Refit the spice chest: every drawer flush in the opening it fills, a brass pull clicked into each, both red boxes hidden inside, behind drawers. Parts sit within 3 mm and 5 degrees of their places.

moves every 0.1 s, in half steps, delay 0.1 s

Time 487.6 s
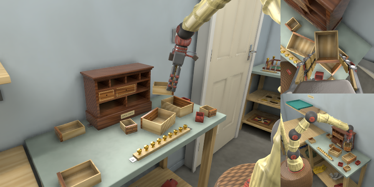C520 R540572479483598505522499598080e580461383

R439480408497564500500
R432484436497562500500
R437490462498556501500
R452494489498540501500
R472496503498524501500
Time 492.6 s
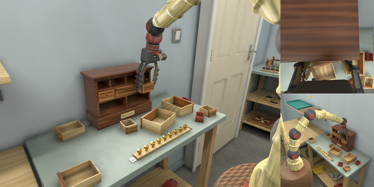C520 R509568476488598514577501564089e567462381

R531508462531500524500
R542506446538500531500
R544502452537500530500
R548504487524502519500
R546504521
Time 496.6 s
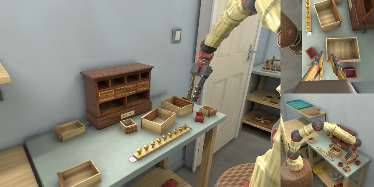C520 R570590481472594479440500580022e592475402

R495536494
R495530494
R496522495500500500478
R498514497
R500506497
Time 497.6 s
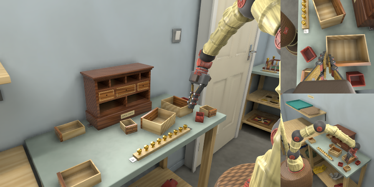C520 R569600480472594479440500580004e592479405

hold
R498498497
R496498498
hold
R498498497
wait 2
R488464487502518499500
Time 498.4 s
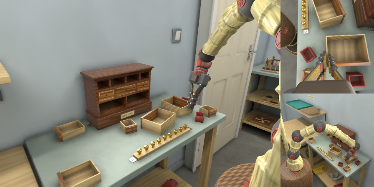C520 R568600480472594479440500580003e591479405

R472432476502538499500
R448412461502554499500
R428420444498560501500
R411436437498564501500
R402448436498564501500
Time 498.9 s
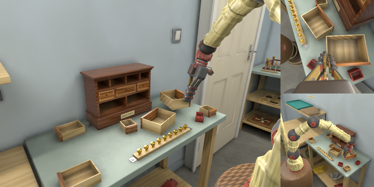C520 R561588475468594488464500593003e589467389

R395462433498564501500
R393472433500562500500
R391482434500562500500
R391490437498562501500
R392498446500560503500
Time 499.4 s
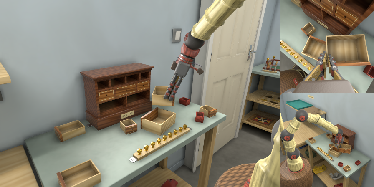C520 R533578457468594509525499597003e584457365

R395504453500560503500
R399508465501558502500
R405514476500556500500
R427510492500542503500
R455504504500524503500
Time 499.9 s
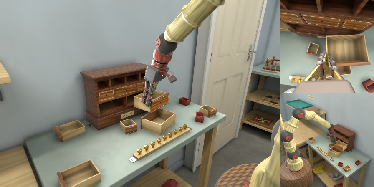C520 R506580446477594524570499572003e575456359

R482498509
R495496506501504502500
R498496501
hold
hold
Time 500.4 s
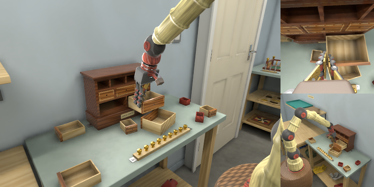C520 R499581447478594526577500563003e571457361

hold
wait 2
R504496499
R506496501
hold
R504496499
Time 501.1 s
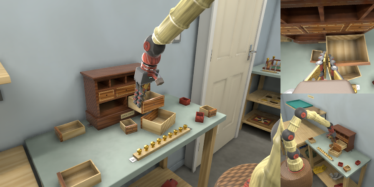C520 R499581447478594526577500563003e571457362

hold
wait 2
R501498502503500500500
R501500504506500501500
R499502506
R498498507
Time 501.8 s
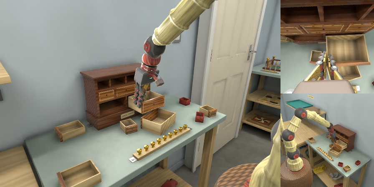C520 R499582447478593528577499564003e571458362

R496496508
R496494508
R498496507
R498494507
R498494507
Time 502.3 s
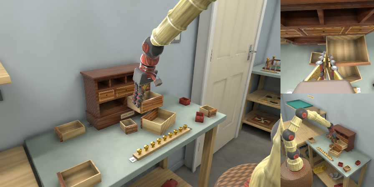C520 R497582449478593528578499563003e570458363

hold
hold
hold
R507496500
R512496493
R516496488
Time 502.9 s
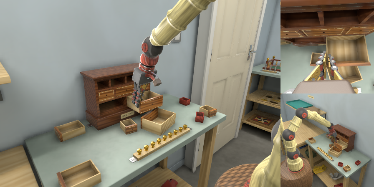C520 R497582449478593528578500563003e570458363

R516496485
hold
R505496494
hold
hold
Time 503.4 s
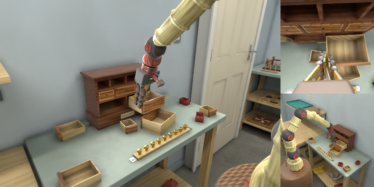C520 R499582447478593528577499563003e571458361

hold
R500494500500504500500
R496494501500510500500
R492494503
R494496505
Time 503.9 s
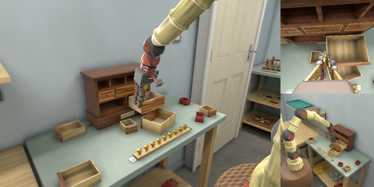C520 R499582447479593529579499561003e571458361

R495496506
R498496507
R498494507
R498494504
R497496500
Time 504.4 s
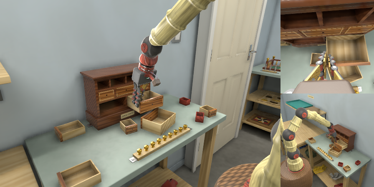C520 R496581449479593529580499560003e569458363

R496496495
R499496496500498500500
R503496498500496500500
R506496501500494500500
R505496504500494500500
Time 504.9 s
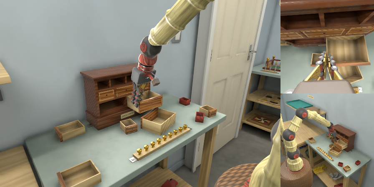C520 R496581449479593528579500561003e569458363

R504496505500494500500
hold
R502496503503498500500
R502496503
hold
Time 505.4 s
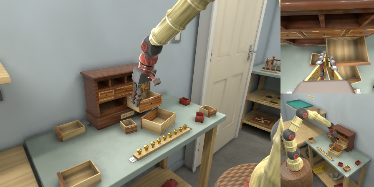C520 R496582450477593528577499564003e569459364

R503496500500500500500
hold
hold
hold
R496496508
R487496520
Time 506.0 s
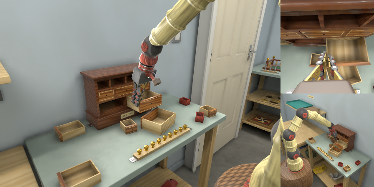C520 R496582450477593528577499564003e569459364

R479496528
R477496532
R477496530
R484494525501500502511
R492494513
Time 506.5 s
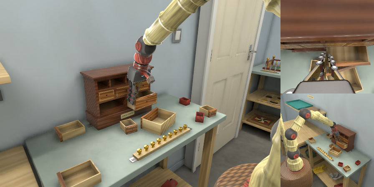C520 R490582458478593528577499564003e565461369

hold
R503496500
hold
hold
hold
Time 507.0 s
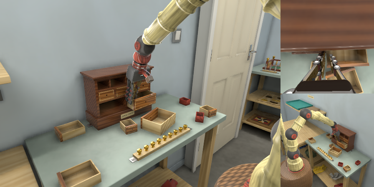C520 R489582459477593528577500564017e564462371

hold
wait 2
R508480494
R510464490
R514450485
R516454481
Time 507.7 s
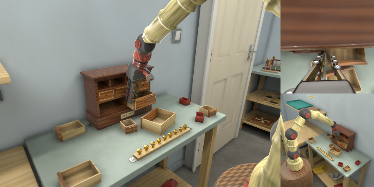C520 R490579458477593528577500564017e565460369

R524468472506500505500
R536486461512500513500
R543496450516498515500
R544498455516498515500
R541510482510500510500
